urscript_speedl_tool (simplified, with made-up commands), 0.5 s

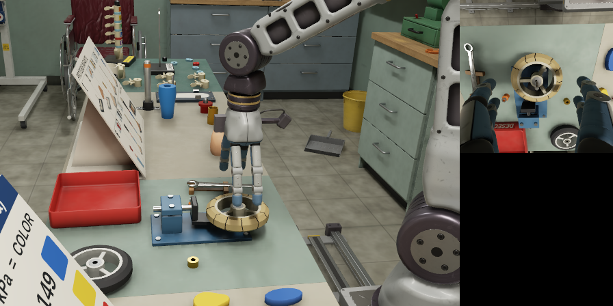R 37 434 878, 0 100 0, 17 0 -98, 126, tips 18 -74 147, 18 74 147, -18 74 147, -18 -74 147. Camera 551, 2 39 92, 100 -4 0

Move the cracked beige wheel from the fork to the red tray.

speedl(in_tool([-0.001, 0.000, 0.049, 0.00, 0.00, 0.00]), a=5)
rq_move(0)
set_thumb([0.000, 0.000, 0.000])
set_index([0.000, 0.000, 0.000])
set_middle([0.000, 0.000, 0.000])
set_ring([0.000, 0.000, 0.000])
